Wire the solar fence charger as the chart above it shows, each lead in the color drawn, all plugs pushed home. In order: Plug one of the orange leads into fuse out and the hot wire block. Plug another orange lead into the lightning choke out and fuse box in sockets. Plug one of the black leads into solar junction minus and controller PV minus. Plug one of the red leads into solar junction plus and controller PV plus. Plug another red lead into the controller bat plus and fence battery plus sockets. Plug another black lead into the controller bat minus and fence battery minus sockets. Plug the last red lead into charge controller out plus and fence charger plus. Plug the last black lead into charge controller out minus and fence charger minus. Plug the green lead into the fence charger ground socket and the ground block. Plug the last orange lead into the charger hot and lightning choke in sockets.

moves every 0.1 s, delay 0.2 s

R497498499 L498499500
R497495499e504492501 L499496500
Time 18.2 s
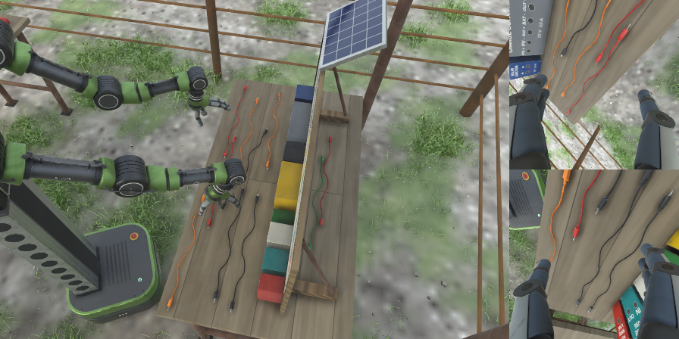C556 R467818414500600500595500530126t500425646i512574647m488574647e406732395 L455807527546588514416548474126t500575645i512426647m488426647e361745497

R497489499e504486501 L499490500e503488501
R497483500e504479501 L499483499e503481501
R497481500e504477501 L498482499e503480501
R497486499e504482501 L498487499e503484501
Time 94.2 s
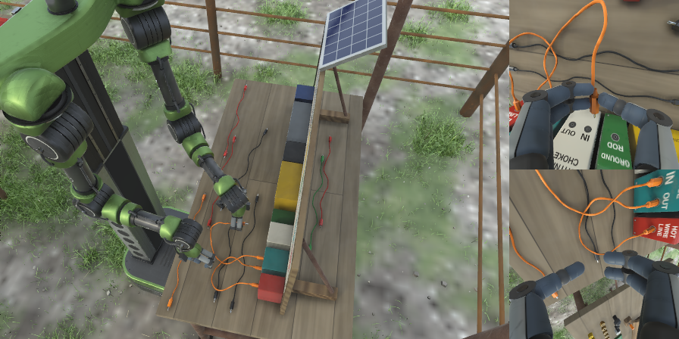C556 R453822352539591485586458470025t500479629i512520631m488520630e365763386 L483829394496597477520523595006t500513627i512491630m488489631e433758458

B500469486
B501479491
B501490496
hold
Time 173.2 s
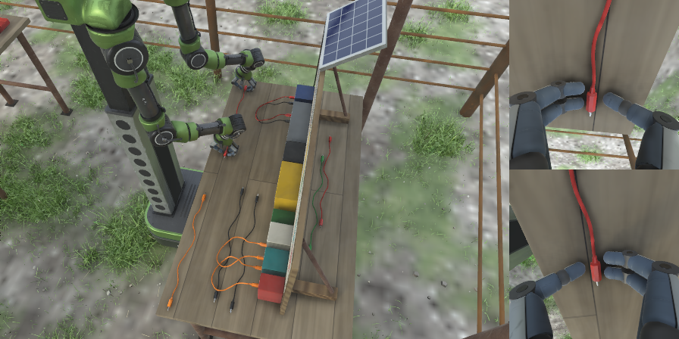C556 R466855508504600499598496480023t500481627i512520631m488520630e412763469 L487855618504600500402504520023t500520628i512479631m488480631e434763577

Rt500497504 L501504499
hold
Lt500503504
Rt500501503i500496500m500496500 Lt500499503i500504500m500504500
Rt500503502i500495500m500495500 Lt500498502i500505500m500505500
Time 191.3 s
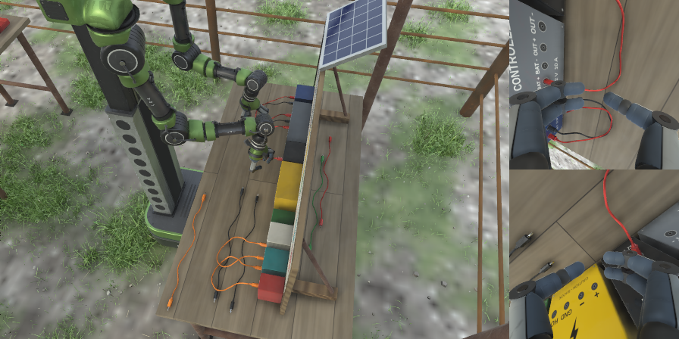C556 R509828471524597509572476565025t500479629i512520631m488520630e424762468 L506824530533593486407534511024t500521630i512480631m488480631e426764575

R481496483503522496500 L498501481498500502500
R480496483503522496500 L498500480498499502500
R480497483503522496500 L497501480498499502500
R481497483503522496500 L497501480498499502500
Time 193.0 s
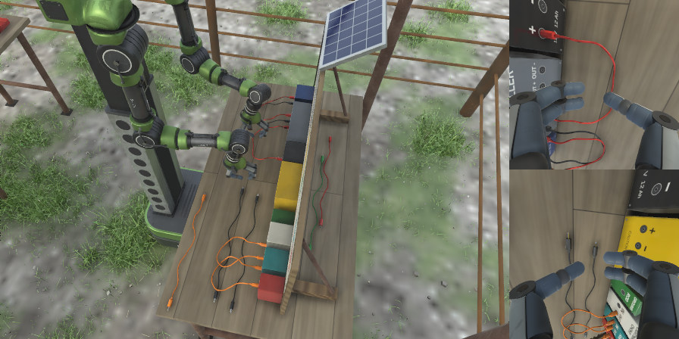C556 R493825454538592495592462500025t500479629i512520631m488520630e402764466 L505826511527594481405529508024t500521630i512480631m488480631e435763569

B499488497
R499500499 B499475494
B498462491
B497452488
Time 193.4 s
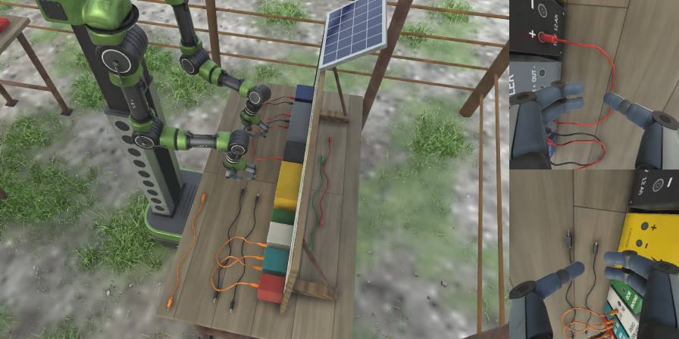C556 R491825450538592494592462500025t500479629i512520631m488520630e400764461 L504826507526594480405529509024t500521630i512480631m488480631e434763564

L497499494 B496446486
B496443486
B496443486
B497446486
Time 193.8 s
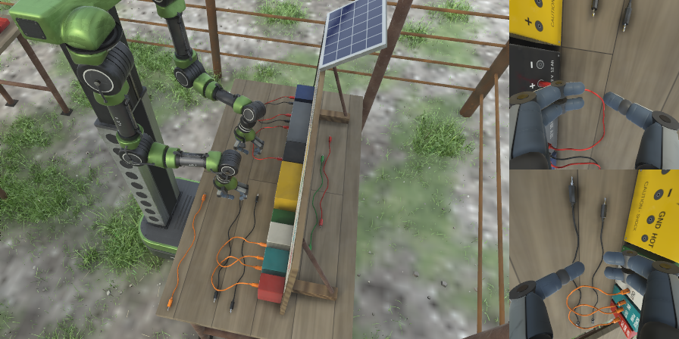C556 R480826419538592494592462495025t500479629i512520631m488520630e391764440 L495826475526594480405529514024t500521630i512480631m488480631e430763541

B497453488
B498463490
B498474493
B499487497
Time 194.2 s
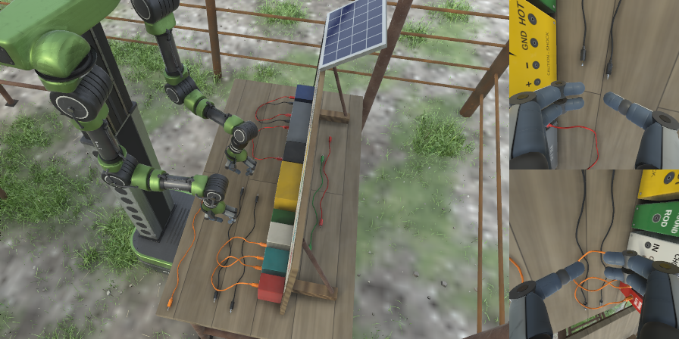C556 R472826400538592493592461493025t500479629i512520631m488520630e383764420 L489826456525594479406529516024t500521630i512480631m488480631e425763520

hold
hold
hold
hold
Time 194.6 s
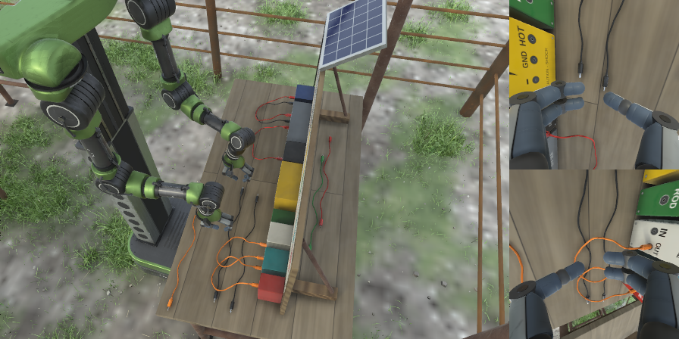C556 R471825398538592492592462492025t500479629i512520631m488520630e381764417 L488826453525594478406529517024t500521630i512480631m488480631e424763517

hold
hold
hold
hold
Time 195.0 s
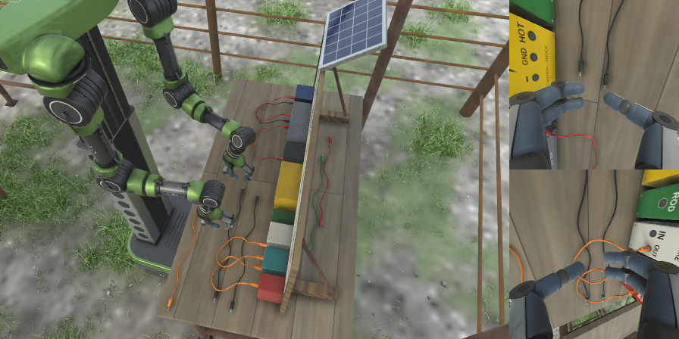C556 R471826397538592492592462492025t500479629i512520631m488520630e381764417 L488826453525594479406529517024t500521630i512480631m488480631e424763517

hold
R500503503500500501500 L501515502505500505500
R500506504501500502500 L501530502510500510500
R500508503501500502500 L501535501512500512500
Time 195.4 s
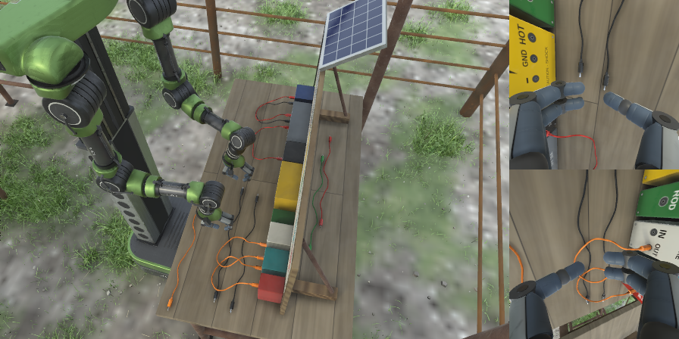C556 R471826397538592492592462492025t500479629i512520631m488520630e381764417 L488827453524595480405527517024t500521630i512480631m488480631e425763516

R501506502 L501529501510500510500
R500504501500500501500 L500518501506500506500
L499509502503500503500
R498500502
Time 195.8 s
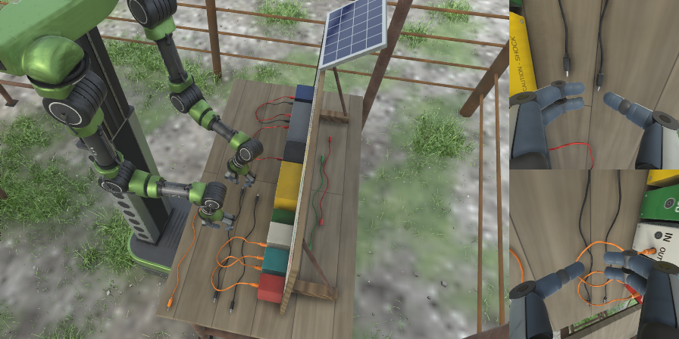C556 R472829398536593493593464492025t500479629i512520631m488520630e383764417 L488838453511599492403512520024t500521630i512480631m488480631e434761509

hold
hold
hold
hold
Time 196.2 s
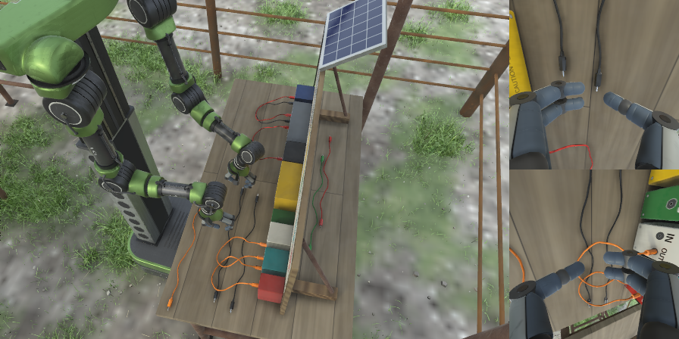C556 R471828398535593493593464492025t500479629i512520631m488520630e383764417 L488838454511599492403512520024t500521630i512480631m488480631e434761508

hold
L498513498503498502500
L497526495505497504500
L497534493505496505500
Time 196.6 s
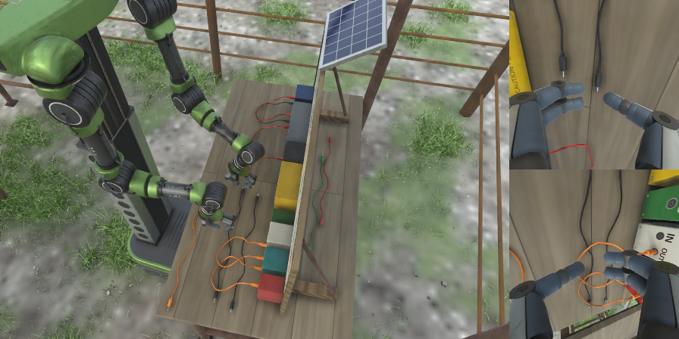C556 R471829398535593493593464492025t500479629i512520631m488520630e383764417 L488840453510599493403511519024t500521630i512480631m488480631e435761507

L498533493505497505500
L499527496503498503500
L499521499
L498514501
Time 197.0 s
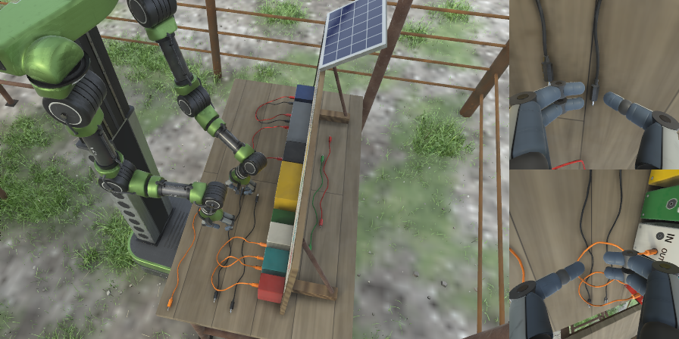C556 R471829398535593493593464492025t500479629i512520631m488520630e383764417 L487851451504600500401504516024t500521630i512480631m488480631e443757500

L498510501
L499506501
hold
Lt500502502
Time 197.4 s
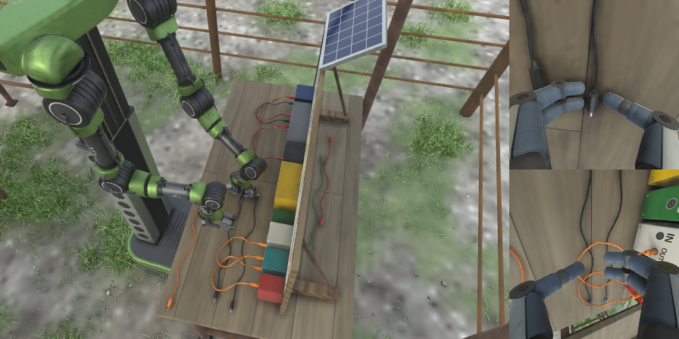C556 R471828398535593493593464492025t500479629i512520631m488520630e383764417 L487855451504600500401504516022t500519628i512480631m488480631e445756498

Lt500503503
hold
Lt500503503
L500504501t500503504
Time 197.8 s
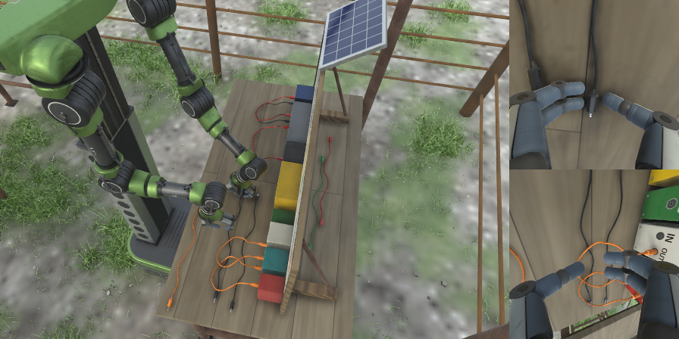C556 R471829398535593493593464492025t500479629i512520631m488520630e383764417 L487855451503600500401503516023t500520628i512480631m488480631e446756497

Lt500499503i500504500m500504500
Lt500498502i500505500m500505500
Lt500497502i500505500m500505500
Lt500497502i500505500m500505500
Lt500497502i500505500m500505500
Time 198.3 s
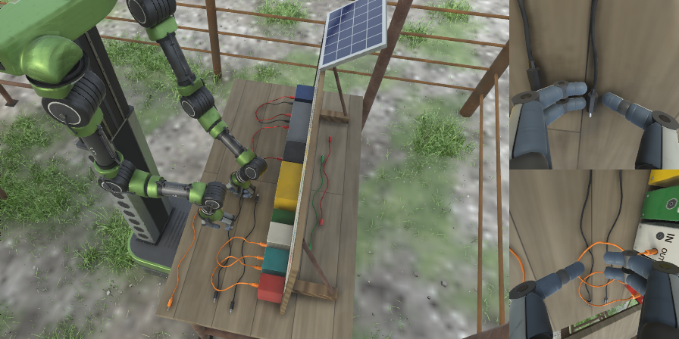C556 R471828398535593493593464492025t500479629i512520631m488520630e383764417 L487855451503600500401503516017t500518628i512484631m488484631e446756497

Lt500497502i500505500m500505500
Li500505500m500505500
Lt500503502i500505500m500499500
Li500502500m500499500
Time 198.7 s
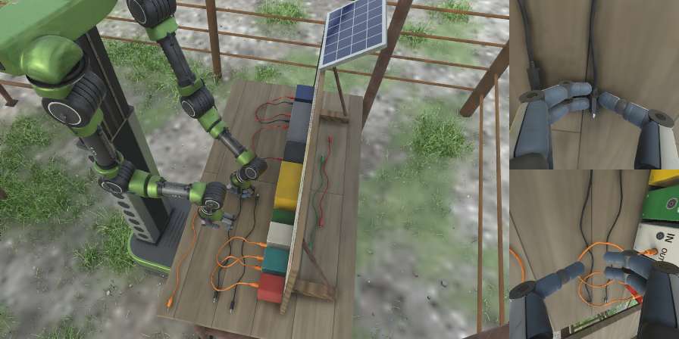C556 R471829398535593493593464492025t500479629i512520631m488520630e383764417 L487855451504600500401504516008t500514628i512490631m488488631e446756497

Lt500497500i500503498m500504498
Lt500492497i500505496m500508496
Lt500489495i500508495m500511495
hold
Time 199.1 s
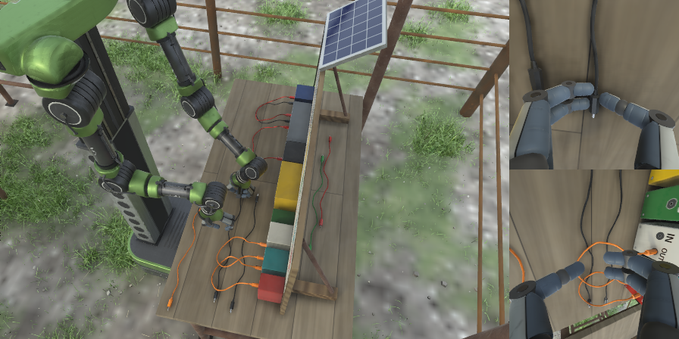C556 R471829398535593493593464492025t500479629i512520631m488520630e383764417 L487855451504600500401504516007t500514627i512491630m488489630e446756497

Lm500509496
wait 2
L499496501
L499490501t500493497i500506497
L500481501m500508496
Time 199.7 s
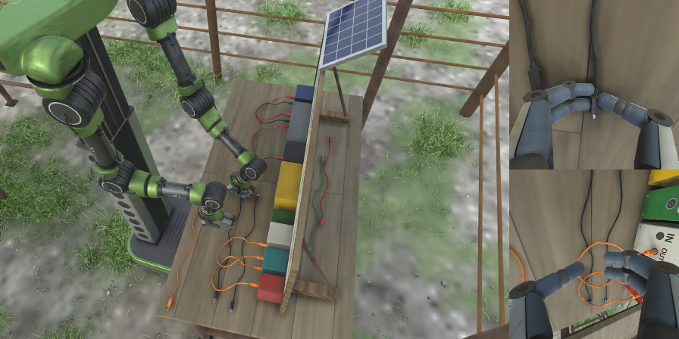C556 R471828398535593493593464492025t500479629i512520631m488520630e383764417 L487855451504600500401504516005t500513626i512492629m488489630e445756498

L499475501
L499475501
L499478501
L499486501t500493497
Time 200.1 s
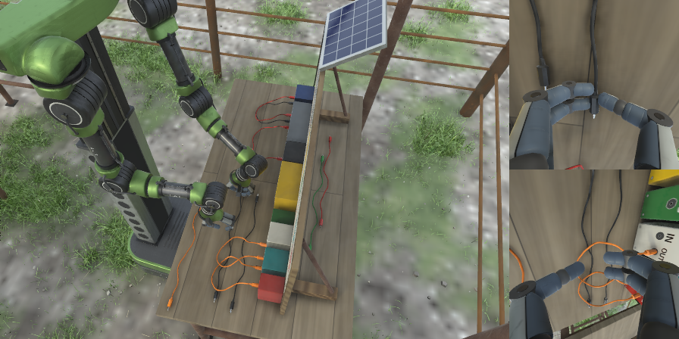C556 R471829398535593493593464492025t500479629i512520631m488520630e383764417 L487849451504600500401504516006t500513627i512491630m488489630e442758501

L499492501
hold
hold
L499499500
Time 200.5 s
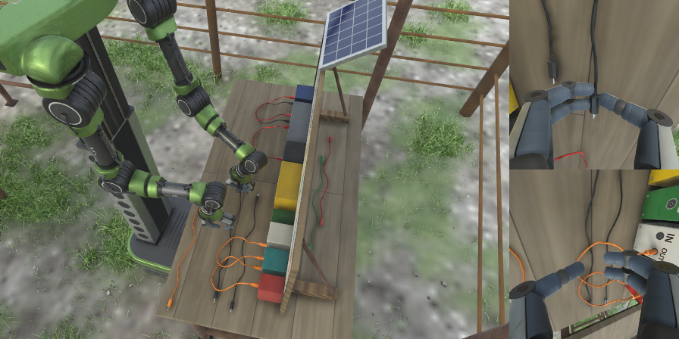C556 R471828398535593493593464492025t500479629i512520631m488520630e383764417 L487844451504600500401504516006t500513627i512491630m488489630e441759502

hold
hold
R500501506501500501500 L500499519500499499500
R502503512 L500500538500499497500
R503505516501500502500 L500500554499499495500
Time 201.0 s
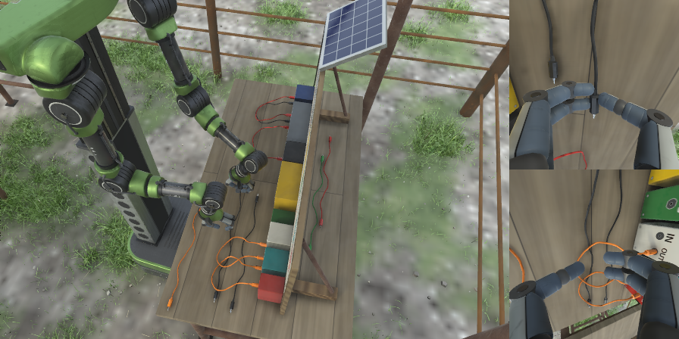C556 R471829399535593493593464492025t500479629i512520631m488520630e383764417 L487844452504600500401504516006t500513627i512491630m488489630e440759503

R503505517501500502500 L500500557499499494500
R503505517502500502500 L500499557499499495500
R503505516 L500500555500498495500
R504506516502499501500 L500500555500498495500
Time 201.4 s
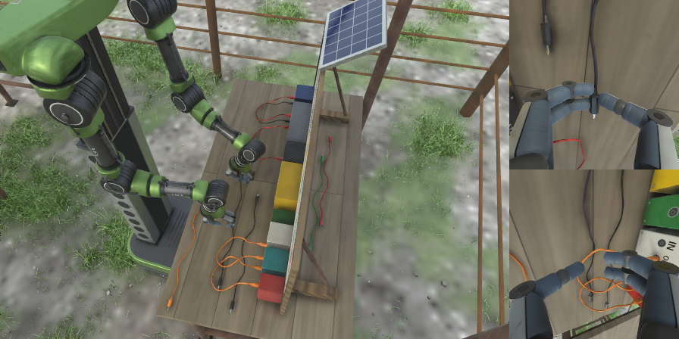C556 R472831404533594494594467491025t500479629i512520631m488520630e385764416 L487844471510599498402510514006t500513627i512491630m488489630e429763514

R503506516502499502500 L500500555500499494500
R503505516 L500500555500499495500
R502505516502500502500 L500500555501499496500
R503505516502500502500 L501500555
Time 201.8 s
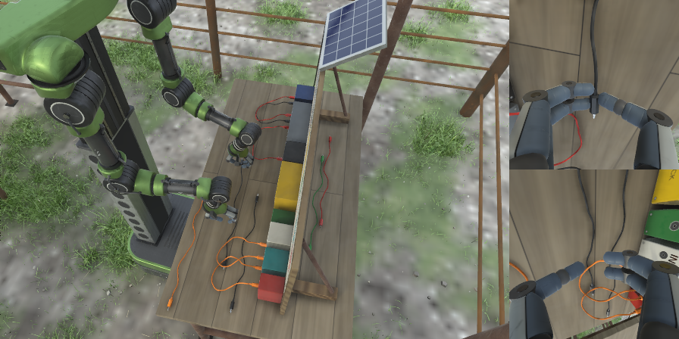C556 R474832409531595496595469491025t500479629i512520631m488520630e387764416 L487844488515599498402515513006t500513627i512491630m488489630e419764521

R504505516 L501499555502499499500
R503506516501500502500 L501500555502499500500
R503506515502500502500 L501500554503498501500
R503505515502500502500 L501500554
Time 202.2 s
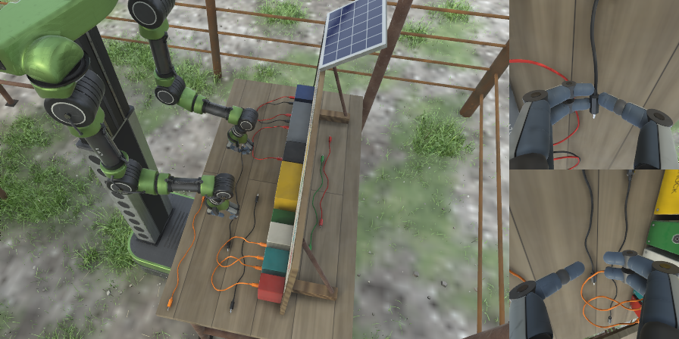C556 R475834415529596498595471491025t500479629i512520631m488520630e390764416 L487844507518598498402518512006t500513627i512491630m488489630e413764523

R503505515502500502500 L501499554503499501500
R503505516 L501499555503499501500
R502505516502499502500 L501500552
R502504513 L500500534
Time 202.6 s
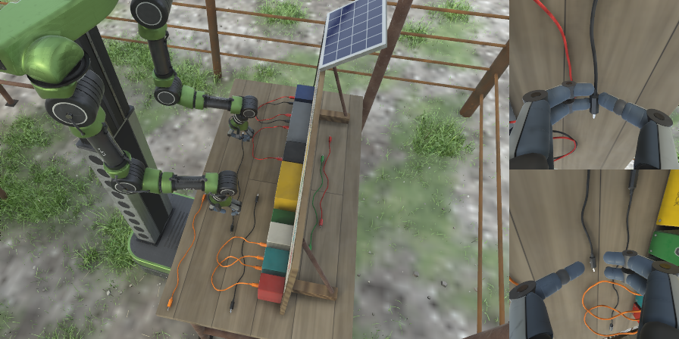C556 R476837420526596499596474490025t500479629i512520631m488520630e393764416 L488844526516599501402516510006t500513627i512491630m488489630e413764522

R502503510 L499500514501499500500
R501502506 L499499500
R500501503 L499499496
hold
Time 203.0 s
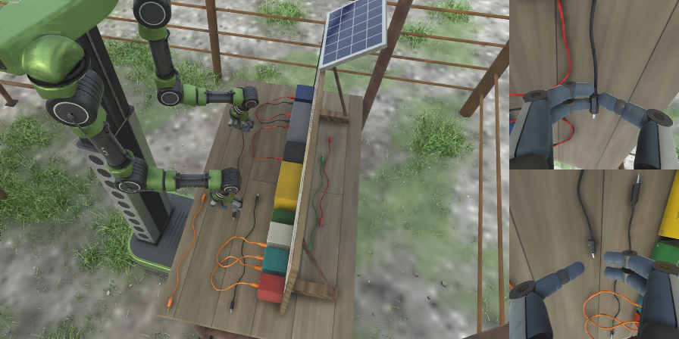C556 R477838425525597501596475491025t500479629i512520631m488520630e395763417 L487844537516599502402515510006t500513627i512491630m488489630e414764521

hold
hold
hold
hold
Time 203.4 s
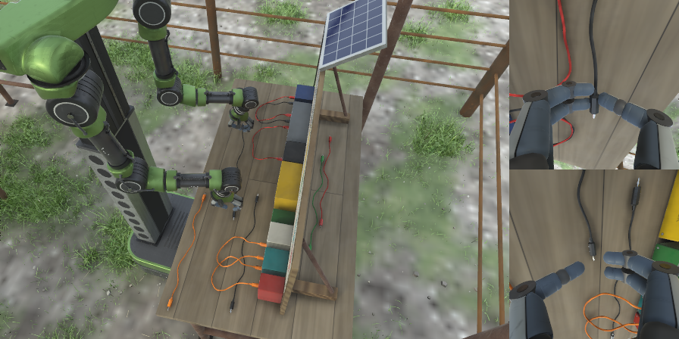C556 R477838425525597501596475491025t500479629i512520631m488520630e396763417 L487844536516599502402515509006t500513627i512491630m488489630e413764521

R503513502500500507500
R506526504500500513500
R509534506499499517500
R508533505499499515500
R505527504499499510500
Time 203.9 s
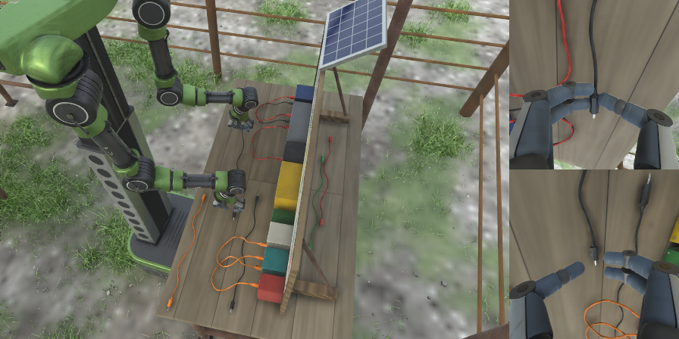C556 R479847427511599500599490491025t500479629i512520631m488520630e407761418 L487844536516599502402515509006t500513627i512491630m488489630e414764521

R501520502500500505500
R498514500500500502500
R498510499
R499506499 L498499499
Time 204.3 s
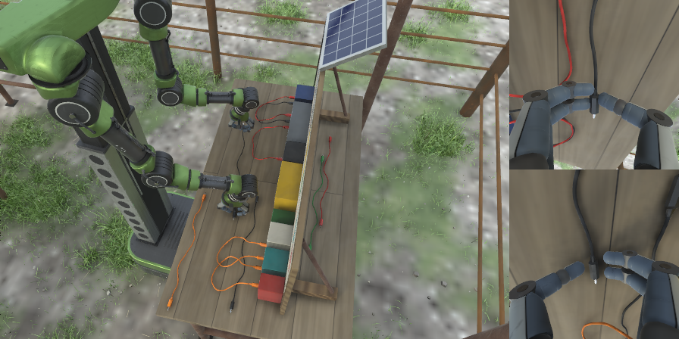C556 R480854428504600500600496492025t500479629i512520631m488520630e419758419 L488844536516599502402515509006t500513627i512491630m488489630e413764521

R500505499
hold
Rt500498502
R500504499t500498503
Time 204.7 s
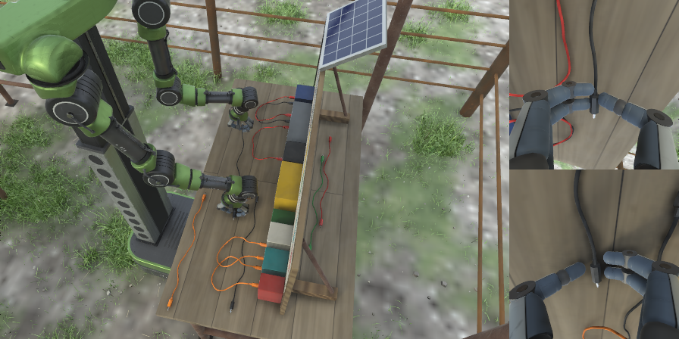C556 R480855428503600500600497492023t500480628i512520631m488520630e421757419 L487844536516599502402515509006t500513627i512491630m488489630e414764521

hold
Rt500498504
Rt500501503i500496500m500496500
Rt500503502i500495500m500495500
Ri500495500m500495500
Rt500503501i500495500m500495500
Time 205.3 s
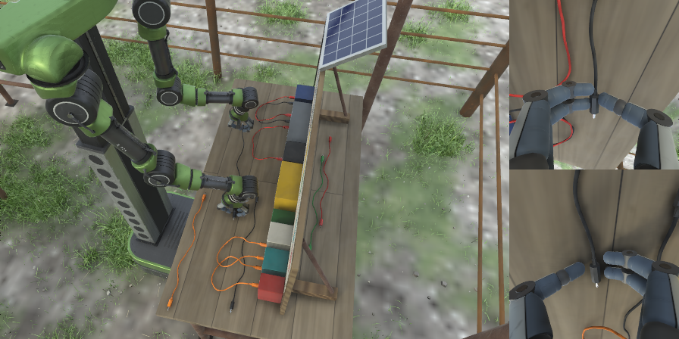C556 R480855428503600500600497492022t500480628i512519631m488519631e421757419 L487844536516599502402515509006t500513627i512491630m488489630e414764521

Rt500503502i500495500m500495500
Ri500495500m500495500
Rt500503502i500495500m500495500
Rt500498502i500495500m500499500
